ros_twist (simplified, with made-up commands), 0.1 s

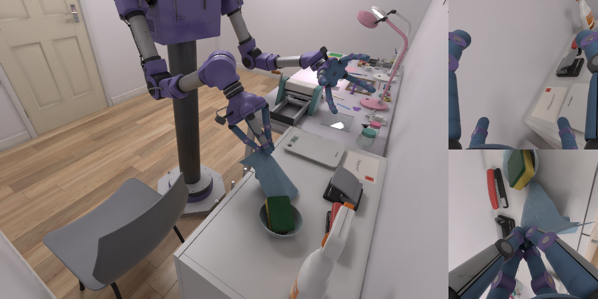R 762 -230 961, 67 12 -74, -64 61 -48, 1, tips 0 -11 184, 12 -2 183, -1 10 184, -9 -1 183. L 782 228 1046, 83 -55 -7, -53 -83 17, 195, tips 0 110 179, 110 0 179, 0 -110 179, -110 0 179. Camera 1094 -735 1388, -57 56 -60, 68 73 4

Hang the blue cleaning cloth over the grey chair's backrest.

right_twist: {linear: {x: -0.074, y: -0.092, z: 0.198}, angular: {x: 0.02, y: -0.15, z: -0.34}}
right_gripper: {position: 0.000}
right_thumb: {thumb_x: 0.000, thumb_y: 0.021, thumb_z: -0.014}
right_index: {index_x: -0.044, index_y: 0.004, index_z: -0.018}
right_middle: {middle_x: 0.002, middle_y: -0.034, middle_z: -0.021}
right_ring: {ring_x: 0.029, ring_y: -0.004, ring_z: -0.031}
left_twist: {linear: {x: 0.000, y: 0.001, z: 0.000}, angular: {x: 0.00, y: 0.00, z: 0.00}}
left_gripper: {position: 0.195}
left_thumb: {thumb_x: 0.000, thumb_y: 0.000, thumb_z: 0.000}
left_index: {index_x: 0.000, index_y: 0.000, index_z: 0.000}
left_middle: {middle_x: 0.000, middle_y: 0.000, middle_z: 0.000}
left_ring: {ring_x: 0.000, ring_y: 0.000, ring_z: 0.000}
